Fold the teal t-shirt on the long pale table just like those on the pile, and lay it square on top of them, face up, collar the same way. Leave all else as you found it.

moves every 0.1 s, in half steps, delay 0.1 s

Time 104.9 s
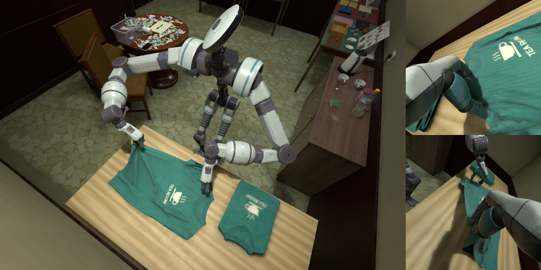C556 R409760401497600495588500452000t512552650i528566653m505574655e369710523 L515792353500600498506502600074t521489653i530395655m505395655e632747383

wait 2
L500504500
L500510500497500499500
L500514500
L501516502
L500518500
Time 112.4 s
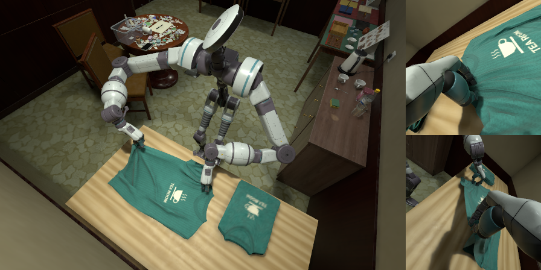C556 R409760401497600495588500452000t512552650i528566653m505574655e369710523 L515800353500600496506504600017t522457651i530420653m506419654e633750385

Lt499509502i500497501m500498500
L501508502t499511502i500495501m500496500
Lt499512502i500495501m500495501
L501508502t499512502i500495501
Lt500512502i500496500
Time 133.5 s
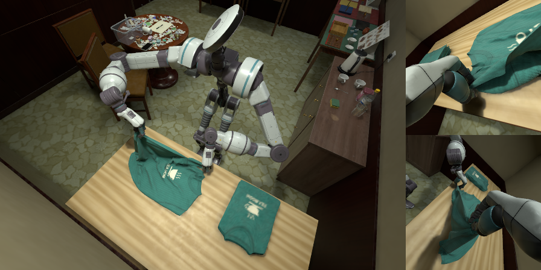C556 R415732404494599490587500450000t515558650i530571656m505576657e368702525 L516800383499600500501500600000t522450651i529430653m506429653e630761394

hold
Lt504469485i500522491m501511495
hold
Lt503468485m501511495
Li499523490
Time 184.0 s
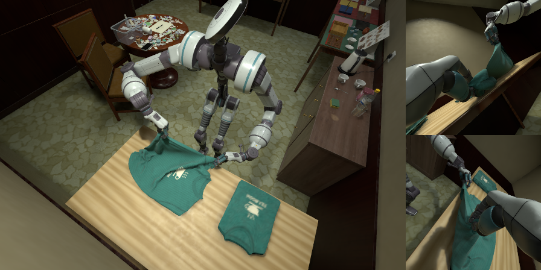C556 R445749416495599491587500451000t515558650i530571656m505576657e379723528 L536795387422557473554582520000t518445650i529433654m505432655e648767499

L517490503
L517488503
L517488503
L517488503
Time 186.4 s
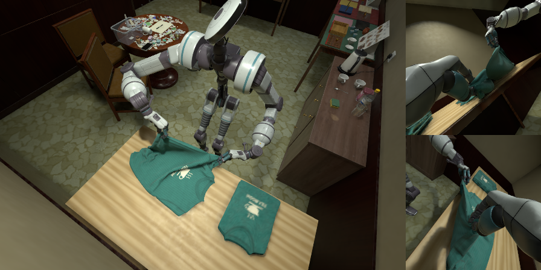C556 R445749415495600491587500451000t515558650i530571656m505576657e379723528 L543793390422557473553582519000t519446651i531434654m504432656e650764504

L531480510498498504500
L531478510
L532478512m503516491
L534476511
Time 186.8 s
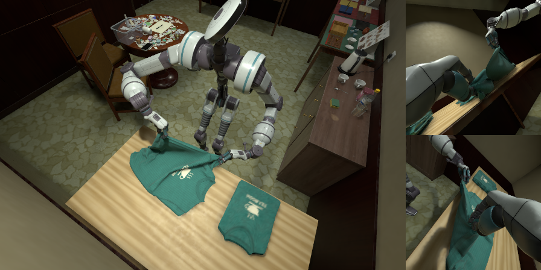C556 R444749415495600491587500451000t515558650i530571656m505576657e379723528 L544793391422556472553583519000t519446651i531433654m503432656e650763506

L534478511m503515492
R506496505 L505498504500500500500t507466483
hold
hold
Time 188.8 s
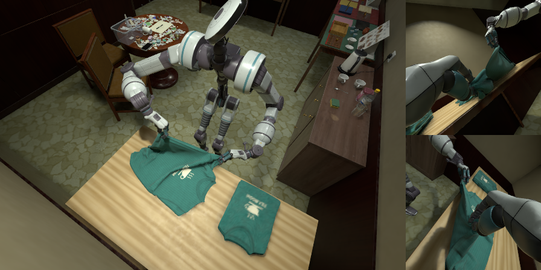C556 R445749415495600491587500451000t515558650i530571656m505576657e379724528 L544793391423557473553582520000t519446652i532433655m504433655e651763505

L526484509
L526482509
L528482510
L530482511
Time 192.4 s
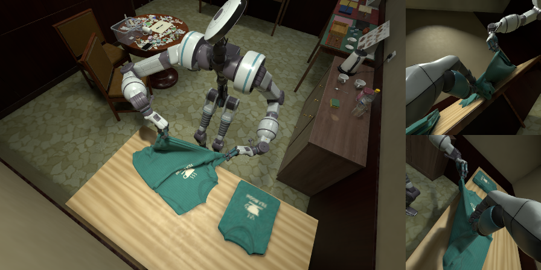C556 R445749415496600492587500451000t515558650i530571656m505576657e379724528 L555789396422555471552583519000t524442651i531423658m506443652e653758514

L540480516499500506500
L540478516t502469483
hold
hold
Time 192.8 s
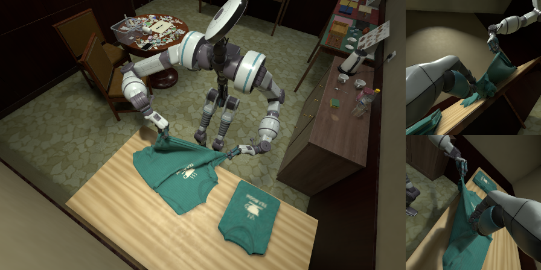C556 R446749415495600491587500451000t515558650i530571656m505576657e379724528 L558788397421555471551584519000t524440651i531424658m507448649e654756516

hold
L523488506
hold
hold
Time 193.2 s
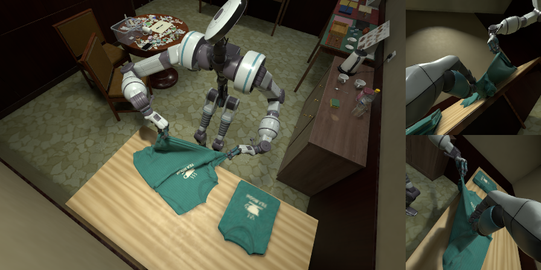C556 R445749415496600491587500451000t515558650i530571656m505576657e379724528 L558787397421555471551584519000t524440651i531424658m507448649e654756516

hold
hold
hold
hold
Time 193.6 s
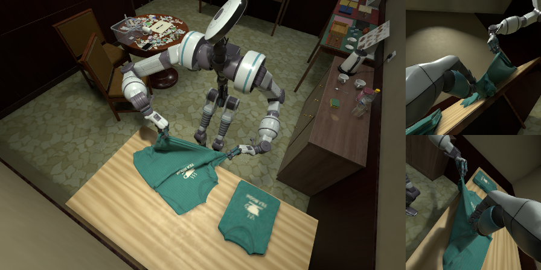C556 R446749415495600491587500451000t515558650i530571656m505576657e379724528 L558787397421555471551584519000t524440651i531424658m507448649e654756516

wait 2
R499496503
L520490508
R504498502 L521490510
R507500503 L522492511
R509502503 L522492514
R511502505 L522492514
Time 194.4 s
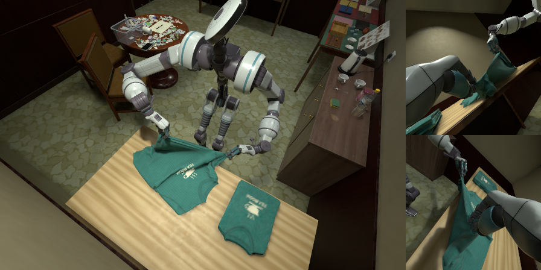C556 R447750415495600491587500451000t515558650i530571656m505576657e379724527 L558788398421555471551584519000t524440651i531424658m507448649e653756516

R511502505 L522492514498502504500
R512502504 L522494514
R512502504 L521494517
R513502505 L521494517
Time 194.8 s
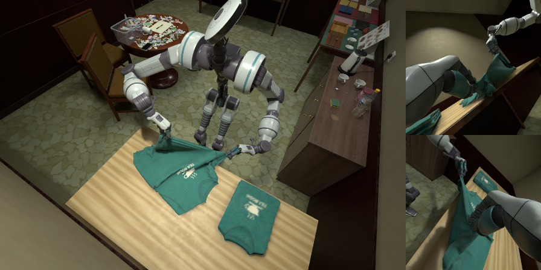C556 R449751415495600491587500451000t515558650i530571656m505576657e380726527 L558789399421554471551584518000t524440651i531424658m507448649e653756517

R513502505 L521492517
R515504504 L521494517
R515504504 L521494517t503469483
R515504504 L520494515499502503500
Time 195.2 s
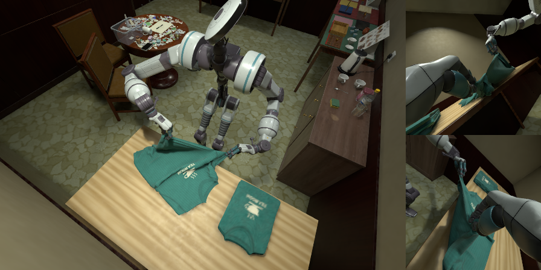C556 R451752415495600491587500451000t515558650i530571656m505576657e380727526 L558790401421554471551584518000t523440651i531424658m507448649e652756519

R513504505498500501500 L521492517
R513504505 L520494518
R515504504 L521494520
R516504506 L520494518
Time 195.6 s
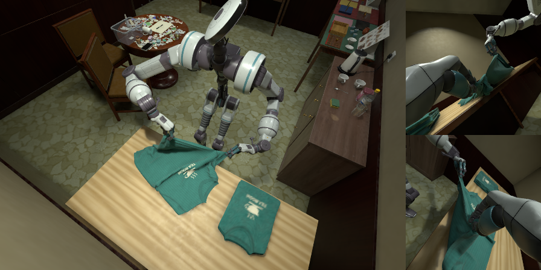C556 R454754415495599491587500451000t515558650i530571656m505576657e381728526 L559791402421554471551584518000t523440651i531425658m507448649e652755520

R516504506 L520494518
R513502505 L520494518
R512502504 L520494518
R512502504 L520494518
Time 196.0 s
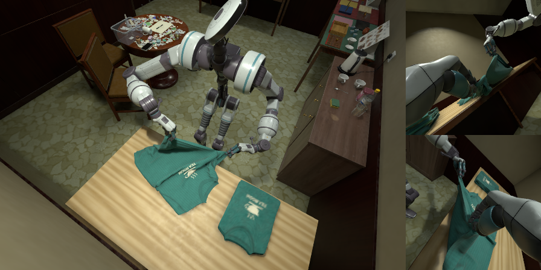C556 R456755415495599491587500451000t515558650i530571656m505576657e382729525 L559792403421554471551584518000t523440651i531425658m507448649e652755521

R511500505
R509498506 L520492515
hold
R505498504498500501500
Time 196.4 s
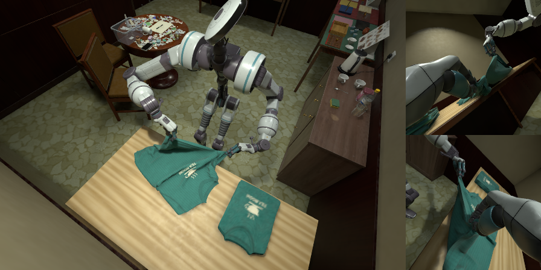C556 R457756416495599491587500451000t515558650i530571656m505576657e382730524 L559792404421554471551584518000t523440651i531425658m507448649e652755522

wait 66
L521490513
R506498505 L522490514
R509498506 L524490518
R510500508 L527490518
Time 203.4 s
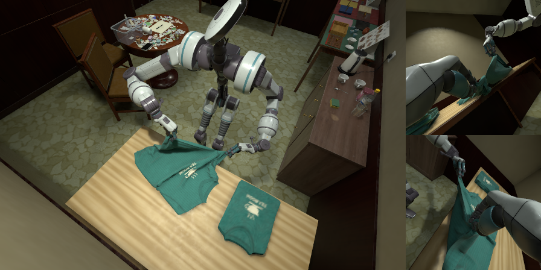C556 R458756415495599491587500451000t515558650i530571656m505576657e382730524 L559792404421554471551584518000t523440651i531425658m507448649e652754522

R512500507 L528488520
R512500507 L529488521
R512500507 L530488523e499486520
R512500507 L532488522e501486519
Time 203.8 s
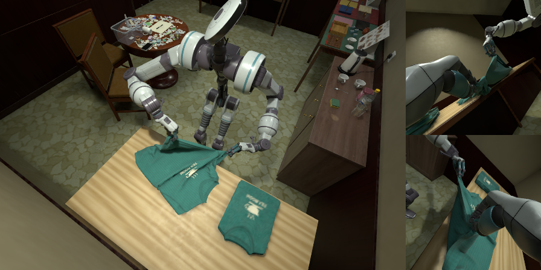C556 R459757416495599491587500451000t515558650i530571656m505576657e383731524 L560792405421554471551584518000t522440651i531425658m507448649e652753523

R513500508 L532488522e501486516
R513502508 L532490522498502501500e506484515
R512500507 L532488522
R513500508 L531490525499502503500
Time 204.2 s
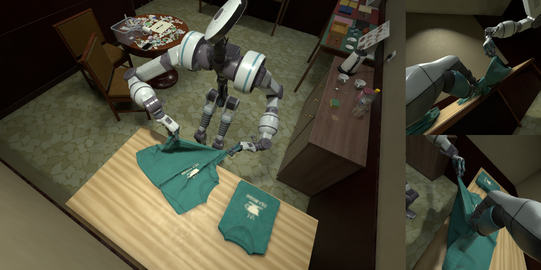C556 R461757416495599491587500451000t515558650i530571656m505576657e383732524 L562792407421554471551584518000t522440651i532424658m507448649e651753525

R513498508 L531488525
R512500507 L532490522
R509500506 L528490520
L526490516
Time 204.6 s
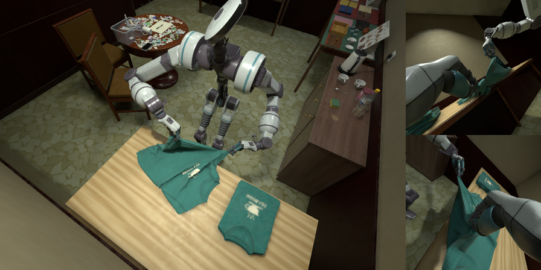C556 R463758417495599491587500451000t515558650i530571656m505576657e384733523 L564792409421554471551584518000t522440651i532424658m507448649e651751527

R506498505 L519492514
hold
hold
R498500497 Lt499511504i499507498m499487506
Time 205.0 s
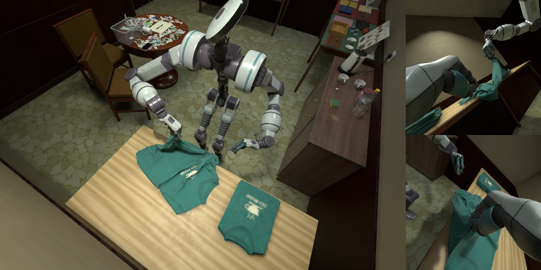C556 R464758418494599490587500451000t515558650i530571656m505576657e384733523 L568791412421554471551584517000t523437650i531429657m507448649e652749529

L499500498
Lt499510503
hold
R501500502 Lt498506501i499508497m499494503
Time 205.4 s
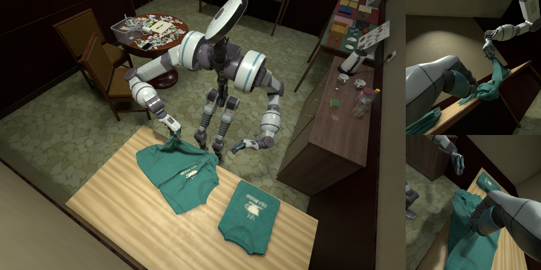C556 R464758417494599490587500451000t515558650i530571656m505576657e384733523 L567791411420553472551585517000t523441652i531429657m506442651e652750528

Lt498504500i499509497
Lt498505501i499507498
Lt498505501
Lt498505501m499494503
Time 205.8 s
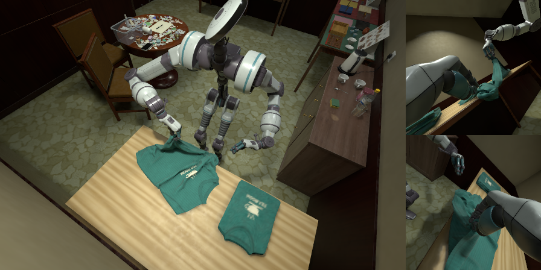C556 R464758418494599490587500451000t515558650i530571656m505576657e384733523 L567791411420553472551585517000t523442651i531430657m506442651e652750528

Lt498505501i500506498
hold
hold
L498502501t499503500m499498501
L497504502499498503500t499511502i500494501m499491502
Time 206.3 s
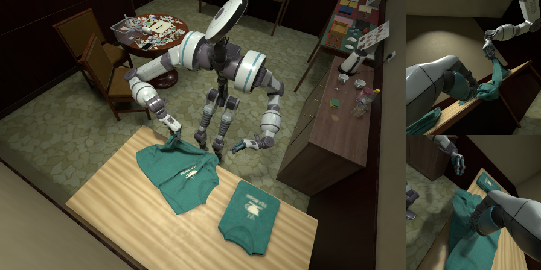C556 R464758418494599490587500451000t515558650i530571656m505576657e384733523 L567791411420553472551585517000t521445651i531433656m505437654e652750528

L493506505498496504500t499535505i501474504m499468505
L492506506496494505500t500554502i501451501m499453502
L488506508496494508500t500550499i499452498m501456499e475508520
L488508508496492508500e479506515
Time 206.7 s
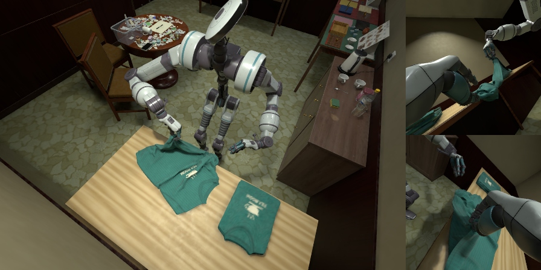C556 R464758418494599490587500451000t515558650i530571656m505576657e384733523 L566792411420551469548586517048t520476656i532408660m504408659e649751530

L487510509496492508500t501513498i498487497m502485497e480504516
R500500500 L487512509495490511500e477506516
L482512510493488512500e469510519
L482514510493488512500t500499500e465512519
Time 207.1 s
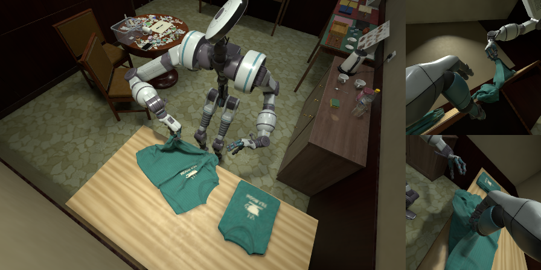C556 R464758418494599490587500451000t515558650i530571656m505576657e384733524 L564793413419546464543589517108t521507653i531377655m505380655e644752533

L480514509493488512500i500501500e470510516
L480512509493488514500e478508510
L480514509493486514500e483506507
L481514508492486513500e483508504
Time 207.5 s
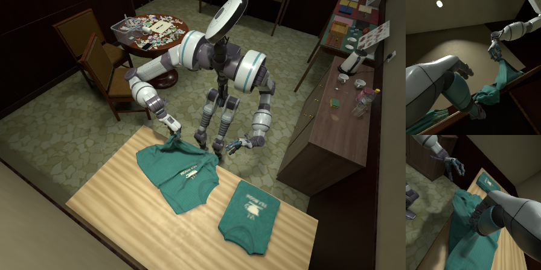C556 R464758418494599490587500451000t515558650i530571656m505576657e384733524 L560795414419536454532593516108t521506653i530378655m506378655e638754537

L480512506492486513500i500500499e484510501
L480512506492488513500e486510500
L479512505493488514500e486512497
L481510504495488513500e485512496
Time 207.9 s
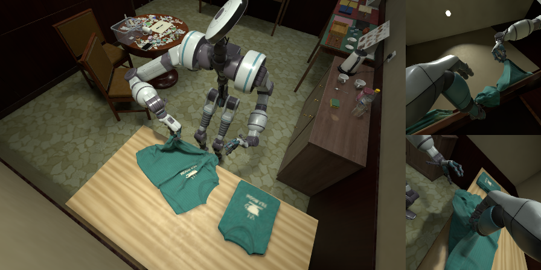C556 R464758418494599490587500451000t515558650i530571656m505576657e384733524 L556798415421525444522597513108t521506653i530378655m506378655e635756538

L483514504495488511500e483512497
L482510502494490509500e482514495
L480510499493492507500e484516491
L479508497493494507500e485518489
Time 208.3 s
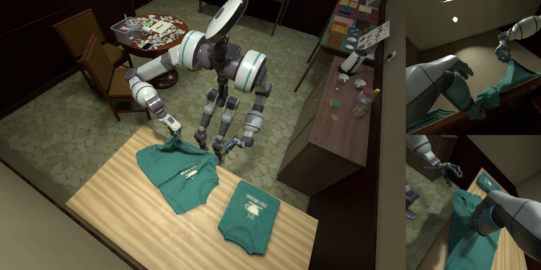C556 R464758418494599490587500451000t515558650i530571656m505576657e384733524 L552799416424516437513599510108t521506653i530378654m506378655e632758537

L478508493493494507500e485520486
L480510492495494506500e486520483
L479510490495494506500e488520482
L479508490495494506500e486520480
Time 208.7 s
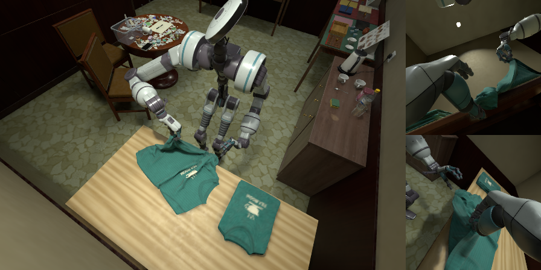C556 R464758418494599490587500451000t515558650i530571656m505576657e384733524 L548801414426509433507600506108t521506653i530378654m506378655e629762534

L478508489495494506500e486520480
L479506487495494506500e486520480
L479504487495494506500e491518480
L482504488496496505500e495516479
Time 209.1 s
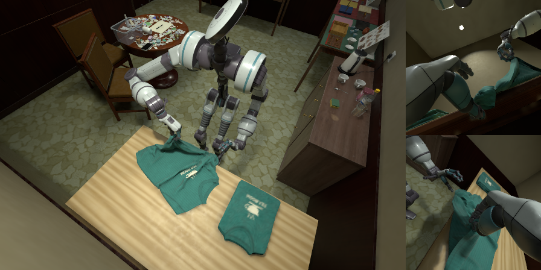C556 R464758418494599490587500451000t515558650i530571656m505576657e384733524 L544802412429503430502600502108t521506653i530378654m506378655e626766530

L484500487497498502500e503512476
L484500484e510508476
L484500484e512508475
L484502487e513508477
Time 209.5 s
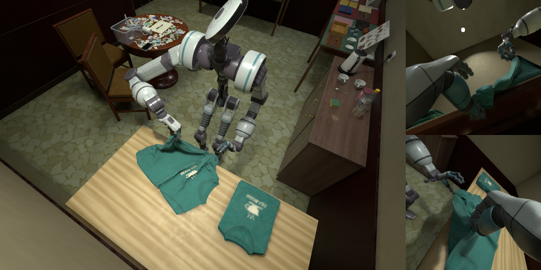C556 R464758418494599490587500451000t515558650i530571656m505576657e384733524 L541802410430500428500600500108t521506653i530378654m506378655e626769526

L484502487e513506477
L484500484e512506475
L486500483e512506475
L488502486e513506477
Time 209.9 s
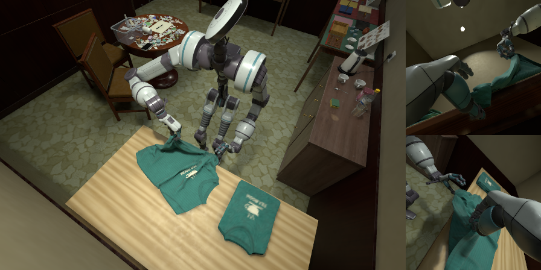C556 R464758418494599490587500451000t515558650i530571656m505576657e384733524 L537802406430500428500600500108t521506653i530378654m506378655e628770521

L489500488e515504475
L490498490e515504475
L493500490e516502477
L493502493e514502481
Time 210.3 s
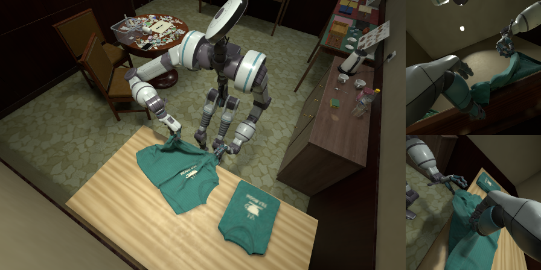C556 R464758418494599490587500451000t515558650i530571656m505576657e384733524 L535802403430500428500600500108t521506653i530378654m506378655e631772516

L495498493e507502486
L497500495e503502493
hold
hold
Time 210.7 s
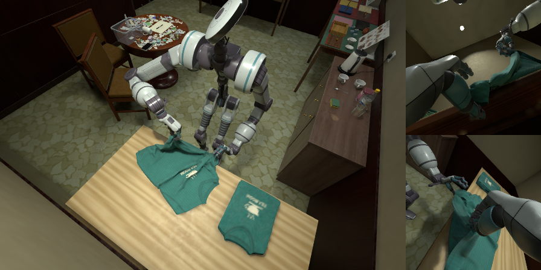C556 R464758418494599490587500451000t515558650i530571656m505576657e384733524 L534803402430500428500600500108t521506653i530378654m506378655e633772513

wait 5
Lt500496500i500504500m500503500
Lt500494500i500506500m500505500
Lt500494500
Lt500498500m500501500
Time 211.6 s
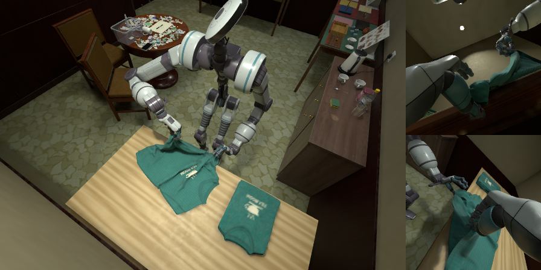C556 R464758418494599490587500451000t515558650i530571656m505576657e384733524 L534803402430500428500600500102t521503653i530382654m506380655e633772513

Lt500490501i499507501m500503500
Lt500497500i500504500
Lm500505500
Lt500495500i500503500m500502500
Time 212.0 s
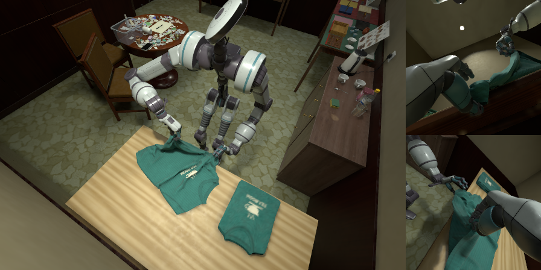C556 R464758418494599490587500451000t515558650i530571656m505576657e384733524 L534803402430500428500600500089t521495653i530389655m506384655e633772513

L500498500t500500499i500501500
Lt500498500i500502500m500503500
Lt500498500i500503500m500502500
Lt500488501i500508501m500504500
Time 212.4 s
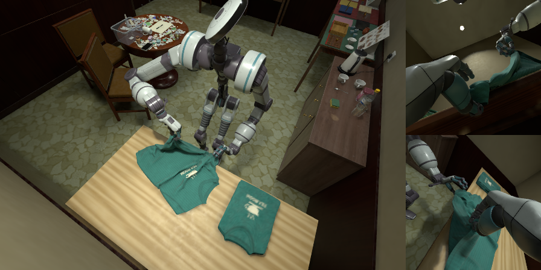C556 R464758418494599490587500451000t515558650i530571656m505576657e384733524 L534802402430500428500600500085t521494653i530390654m506387655e633772513

Lt500497500i500502500m500502500
L499498498i500501500m500505500
hold
hold
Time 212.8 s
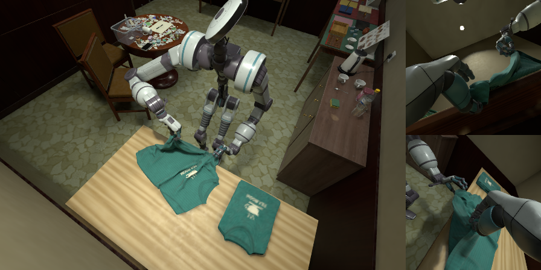C556 R464758418494599490587500451000t515558650i530571656m505576657e384733524 L534802402430500428500600500077t521490653i530394655m506391655e633772513

Lt500498500i500502500
Lt500497500i500503500m500504500
L502498499t500492500i500504500m500503500
Lt500499500i500501500m500501500
Lt500498500i500503500m500502500
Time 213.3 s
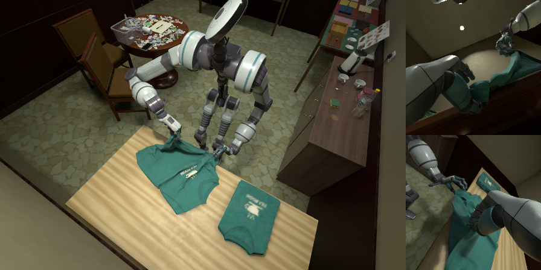C556 R464758418494599490587500451000t515558650i530571656m505576657e384733524 L534802402430500428500600500071t521487653i530397655m506396655e633772513

L500498500t500497500
Lt501483499i500511499m500506499
Lt500499500i500501500m500502500
Lt500497500i500503500m500503500
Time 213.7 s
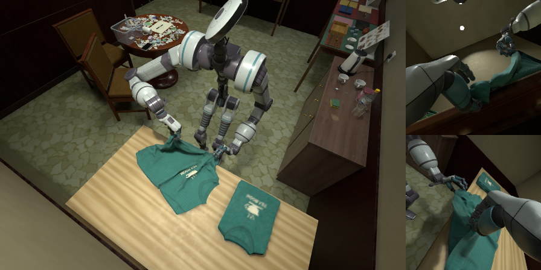C556 R464758418494599490587500451000t515558650i530571656m505576657e384733524 L534801402430500428500600500061t522481653i530401655m506398654e633772513

Lt499505500i500499500m500503500
Lt500501500i500501500m500501500
L500498500t500498500i500503500m500503500
Lt500496500i500504500m500505500
